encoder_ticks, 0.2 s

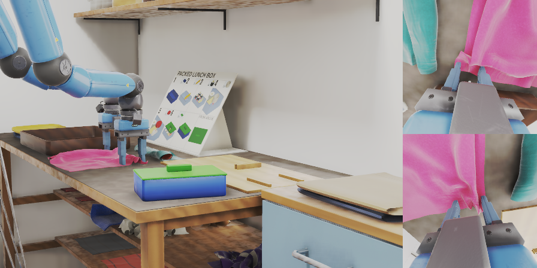R joints -23 14 71 0 -85 -61, 481 -42 13, 0 0 -100, 100 -10 0, 52. L joints -5 17 67 0 -84 -90, 529 175 13, 0 0 -100, -99 10 0, 42. Torso joints 759. Base. Camera -421 -1776 344, 55 83 -13, 83 -55 -1
1782,2209,2856,2048,1079,1355,52,1988,2239,2813,2046,1091,1019,42,759,0,0,2048

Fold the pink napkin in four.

1786,2213,2848,2048,1082,1351,62,1994,2244,2803,2046,1095,1013,46,759,0,0,2048
